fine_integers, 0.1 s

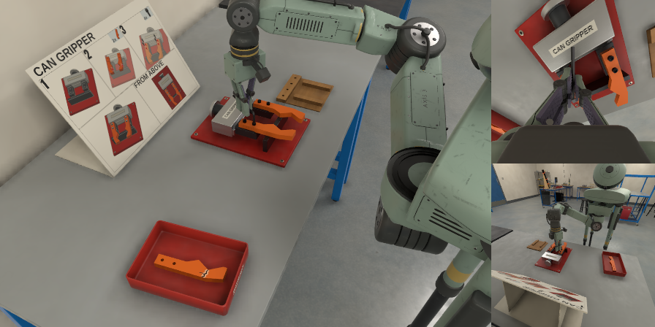R 694 -124 101, 0 1 -100, -30 -95 -1, 3. Base. Camera 185 507 712, 44 -55 -71, -79 -62 -2
69404,-12412,10111,-30961,4819,65,337,0,0,0

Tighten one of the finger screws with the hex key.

68649,-13596,10111,-29918,9607,5,0,-10,-3,-3
